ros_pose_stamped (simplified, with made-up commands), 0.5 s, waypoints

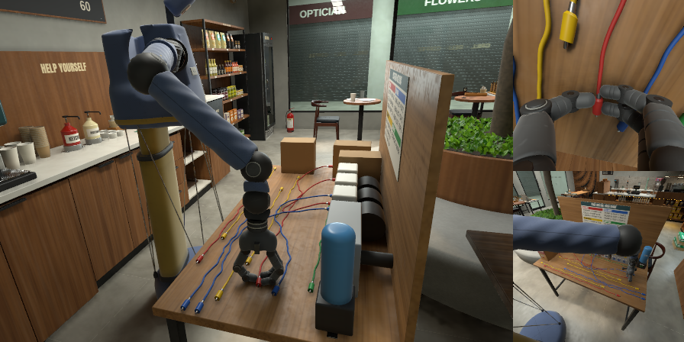R 490 -963 2, -2 -6 -100, 100 -3 -2, 7, tips 0 -16 158, 15 11 159, -15 15 160. Base. Camera 543 -1743 637, -5 94 -34, 100 4 -5
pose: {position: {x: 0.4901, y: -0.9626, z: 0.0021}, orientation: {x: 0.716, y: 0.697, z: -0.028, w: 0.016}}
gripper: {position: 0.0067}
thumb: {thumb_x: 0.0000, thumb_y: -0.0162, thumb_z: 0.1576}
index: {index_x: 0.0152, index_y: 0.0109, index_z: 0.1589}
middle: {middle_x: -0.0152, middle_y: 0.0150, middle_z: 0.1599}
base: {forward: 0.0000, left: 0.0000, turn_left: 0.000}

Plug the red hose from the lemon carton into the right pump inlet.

pose: {position: {x: 0.4886, y: -0.9627, z: 0.0294}, orientation: {x: 0.716, y: 0.698, z: -0.030, w: 0.016}}
gripper: {position: 0.0000}
thumb: {thumb_x: 0.0000, thumb_y: -0.0072, thumb_z: 0.1529}
index: {index_x: 0.0152, index_y: 0.0028, index_z: 0.1556}
middle: {middle_x: -0.0152, middle_y: 0.0065, middle_z: 0.1559}
